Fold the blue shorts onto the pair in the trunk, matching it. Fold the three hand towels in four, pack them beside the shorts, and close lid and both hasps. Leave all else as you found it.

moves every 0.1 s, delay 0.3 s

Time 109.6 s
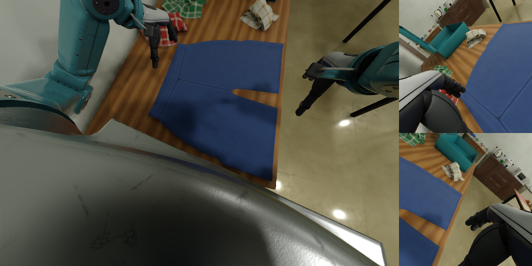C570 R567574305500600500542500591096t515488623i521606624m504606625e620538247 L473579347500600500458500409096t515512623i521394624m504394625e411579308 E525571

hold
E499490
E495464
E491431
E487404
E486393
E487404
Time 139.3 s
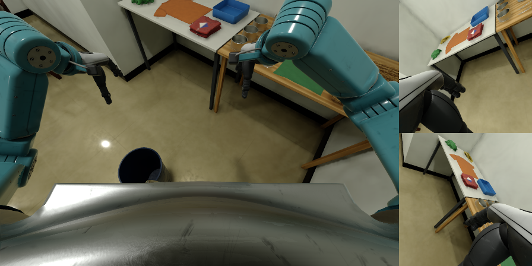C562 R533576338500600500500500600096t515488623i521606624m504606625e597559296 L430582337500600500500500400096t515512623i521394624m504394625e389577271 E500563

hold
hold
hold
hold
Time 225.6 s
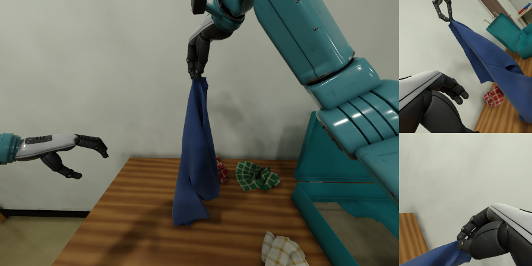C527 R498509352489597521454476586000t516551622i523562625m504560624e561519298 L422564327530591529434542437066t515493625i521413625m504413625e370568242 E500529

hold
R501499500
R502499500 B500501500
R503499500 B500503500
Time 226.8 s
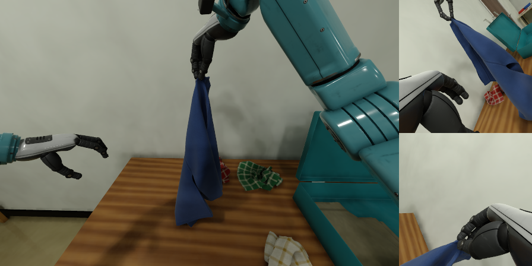C527 R501509352489597521454476586000t516551622i523562625m504560624e564519298 L422564327530591529434542437066t515493625i521413625m504413625e370568242 E500529

R510500500 B501511499
R512499499 B501511499
R514499500 B500512500
R513499500500499500500 L500500500 B500513500
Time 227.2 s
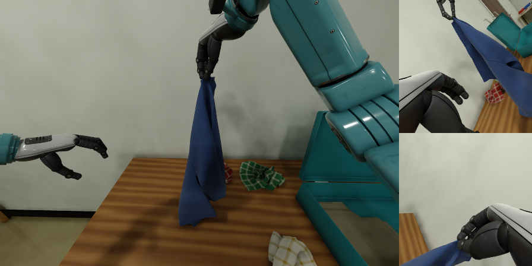C527 R505509352489597521454476586000t516551622i523562625m504560624e567520298 L422564327530591529434542437066t515493625i521413625m504413625e370568242 E500529

R512499499 B500514499
R514499500 B500515499
R515500500 B500516499
R515499499 B501516499
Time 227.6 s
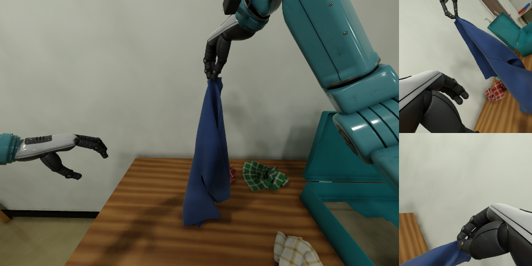C527 R510509352489597521454476585000t516551622i523562625m504560624e570521298 L422564327530591529434542437066t515493625i521413625m504413625e370568242 E500529

R515499499 B501516499
R516499500 B500516500
R517499500 B500516500
R516499499 B500517499
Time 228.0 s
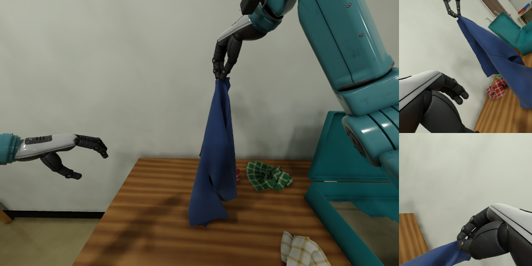C527 R517509352489597521454476585000t516551622i523562625m504560624e575523298 L422564327530591529434542437066t515493625i521413625m504413625e370568242 E500529

R517500499 B500517499
R517500500 B500517499
R517499500 B501517499
R517499499 B501517499
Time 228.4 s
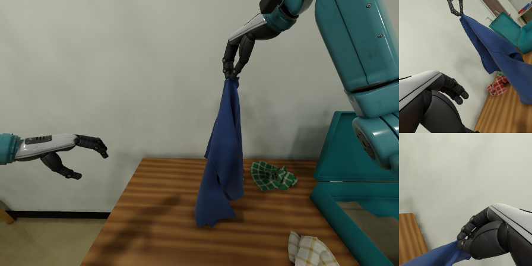C527 R523509352489597521454476585000t516551622i523562625m504560624e579524297 L422564327530591529434542437066t515493625i521413625m504413625e370568242 E500529

R517499500 B500517499
R516499500500499500500 B500517499
R517499499 B500517500
R516499500 B500517500
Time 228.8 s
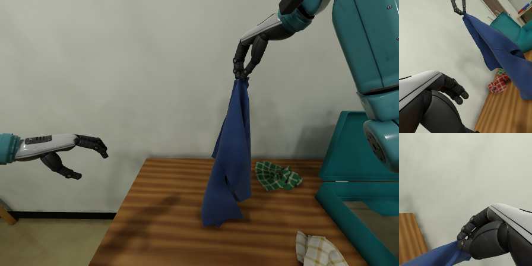C527 R531509352489597521454476585000t516551622i523562625m504560624e584525296 L422564327530591529434542437066t515493625i521413625m504413625e370568242 E500529

R516500500 B501516499
R515499499 B501516499
R516499500 B500515499
R515499500 B500515499
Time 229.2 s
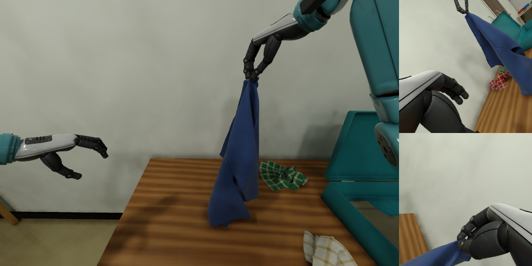C527 R538509352488597521453476585000t516551622i523562625m504560624e587526295 L422564327530591529434542437066t515493625i521413625m504413625e370568242 E500529

R514499499 B500514499
R513500500 B500514500
R513500500 B500513500
R512499499 B501513499
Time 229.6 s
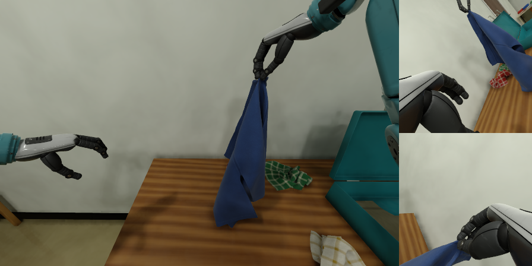C527 R544509352488597521453476585000t516551622i523562625m504560624e591527294 L422564327530591529434542437066t515493625i521413625m504413625e370568242 E500529

R512499499 B501512499
R511499500 B500511500
R510499500 B500510500
R509499499 B500509499
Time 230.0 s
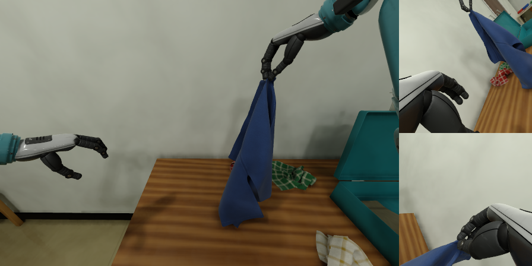C527 R549509352488597521453476585000t516551622i523562625m504560624e594528293 L422564327530591529434542437066t515493625i521413625m504413625e370568242 E500529

R508499500 B500508499
R507500501 B500507500
R507499500 B500507500
R505499499 B500506500
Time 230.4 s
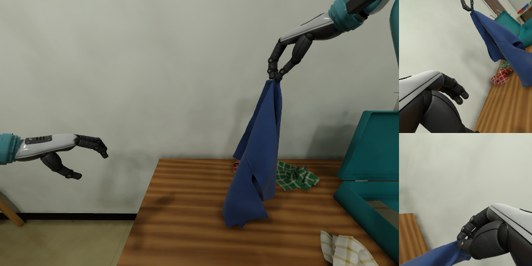C527 R554509352488597521453476585000t516551622i523562625m504560624e596528292 L422564327530591529434542437066t515493625i521413625m504413625e370568242 E500529

R504499499 B500505500
R504499500 B500503500
B500502500
hold
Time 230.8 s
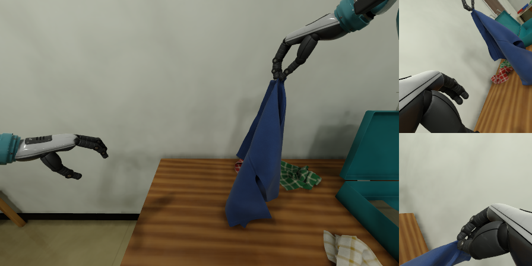C527 R556509352488597521453476585000t516551622i523562625m504560624e597528291 L422564327530591529434542437066t515493625i521413625m504413625e370568242 E500529

hold
hold
hold
R500500500
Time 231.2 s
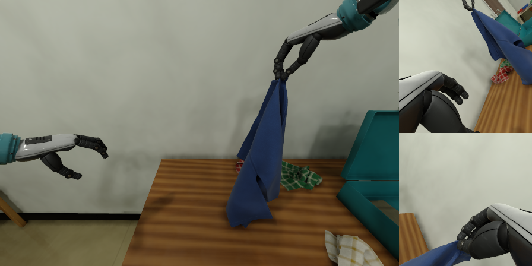C527 R557509352488597521453476585000t516551622i523562625m504560624e597528291 L422564327530591529434542437066t515493625i521413625m504413625e370568242 E500529

R500504501e498506503 L500505500e501506501
R500512501e496515506 L500513501e501515503
R500521502499500500500e496524509 L500521501e501524504
R499527502e498530510 L500527501499500500500e501529503
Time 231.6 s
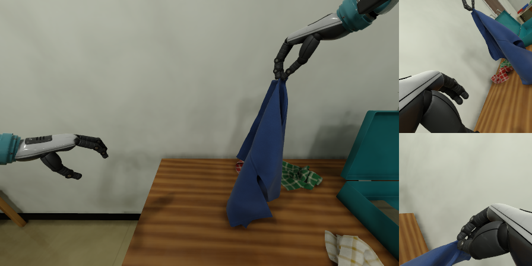C527 R557509352488597521453476585000t516551622i523562625m504560624e597528291 L422564327530591529434542437066t515493625i521413625m504413625e370568242 E500529

R499528501e499532509 L500529501e501530502
R500525500e500529508 L500526500e501528502
R500522500e500526508 L500523500e501526502
R500520500e500524508 L500521500e501525503
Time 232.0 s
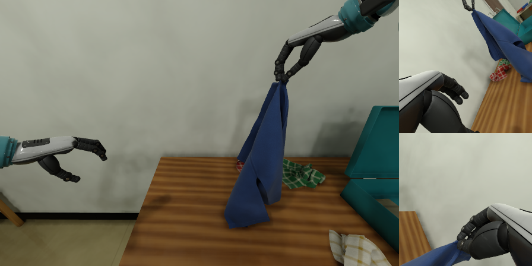C527 R557510350488597520453477585000t516551622i523562625m504560624e596530291 L422565324530591529434541437066t515493625i521413625m504413625e370570240 E500529

R500520499e499523508 L500520500e501526503
R500518498e499522508 L500519499e501525503
R500514498e499519508 L500516498e500523503
R500508497e497513507 L500509498501500500500e499518504
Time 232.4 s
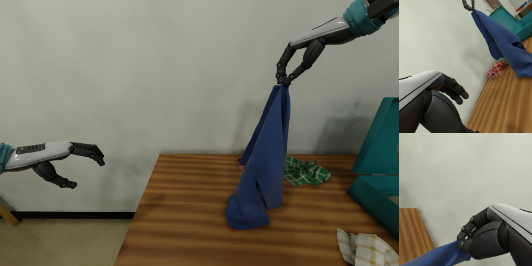C527 R557511347488597521453476585000t516551622i523562625m504560624e596533291 L422566321530591529434541437066t515493625i521413625m504413625e371572238 E500529

R500502498 L500502499e499509503
hold
R500499499501500500500
hold
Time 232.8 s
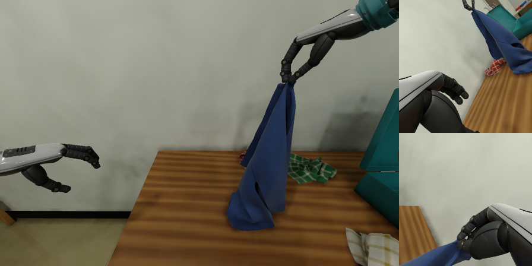C527 R558509342488597521453476585000t516551622i523562625m504560624e596532290 L422564316530591529434542437066t515493625i521413625m504413625e371573235 E500529

hold
R500500500
E495508
E485524
